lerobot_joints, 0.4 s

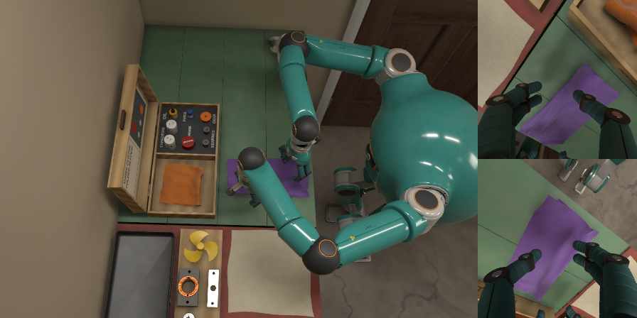R joints 125 39 -72 110 97 -90 -28, 407 38 840, 2 4 -100, -60 80 2, 48, tips 0 -33 145, 12 32 147, -12 32 147. L joints 126 60 -82 94 -77 88 8, 544 125 840, -3 -1 -100, 60 -80 -1, 48, tips 0 33 146, 12 -32 147, -12 -32 147. Torso joints 311. Base. Camera 620 637 2126, -3 -44 -90, -100 -1 4
{"right_j1.pos": 125.3, "right_j2.pos": 39.3, "right_j3.pos": -71.9, "right_j4.pos": 110.3, "right_j5.pos": 96.9, "right_j6.pos": -90.4, "right_j7.pos": -27.9, "right_grip.pos": 38, "right_thumb_x.pos": 0.0, "right_thumb_y.pos": -33.1, "right_thumb_z.pos": 145.5, "right_index_x.pos": 11.5, "right_index_y.pos": 31.6, "right_index_z.pos": 146.8, "right_middle_x.pos": -11.5, "right_middle_y.pos": 32.2, "right_middle_z.pos": 147.0, "left_j1.pos": 126.0, "left_j2.pos": 59.9, "left_j3.pos": -82.3, "left_j4.pos": 94.1, "left_j5.pos": -76.5, "left_j6.pos": 88.1, "left_j7.pos": 8.2, "left_grip.pos": 38, "left_thumb_x.pos": 0.0, "left_thumb_y.pos": 33.0, "left_thumb_z.pos": 145.9, "left_index_x.pos": 11.5, "left_index_y.pos": -31.7, "left_index_z.pos": 147.0, "left_middle_x.pos": -11.5, "left_middle_y.pos": -31.7, "left_middle_z.pos": 147.0, "t1.pos": 311.3, "forward.pos": 0.0, "left.pos": 0.0, "turn_left.pos": 0.0}

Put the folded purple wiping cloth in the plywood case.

{"right_j1.pos": 123.5, "right_j2.pos": 43.2, "right_j3.pos": -71.9, "right_j4.pos": 109.4, "right_j5.pos": 96.9, "right_j6.pos": -89.8, "right_j7.pos": -49.2, "right_grip.pos": 38, "right_thumb_x.pos": 0.0, "right_thumb_y.pos": -33.4, "right_thumb_z.pos": 145.5, "right_index_x.pos": 11.5, "right_index_y.pos": 32.4, "right_index_z.pos": 146.8, "right_middle_x.pos": -11.5, "right_middle_y.pos": 32.5, "right_middle_z.pos": 147.0, "left_j1.pos": 126.9, "left_j2.pos": 62.0, "left_j3.pos": -83.9, "left_j4.pos": 99.5, "left_j5.pos": -75.2, "left_j6.pos": 85.5, "left_j7.pos": 27.6, "left_grip.pos": 38, "left_thumb_x.pos": 0.0, "left_thumb_y.pos": 32.4, "left_thumb_z.pos": 145.9, "left_index_x.pos": 11.5, "left_index_y.pos": -31.5, "left_index_z.pos": 147.0, "left_middle_x.pos": -11.5, "left_middle_y.pos": -31.4, "left_middle_z.pos": 147.0, "t1.pos": 311.9, "forward.pos": 0.2, "left.pos": 0.1, "turn_left.pos": 0.0}
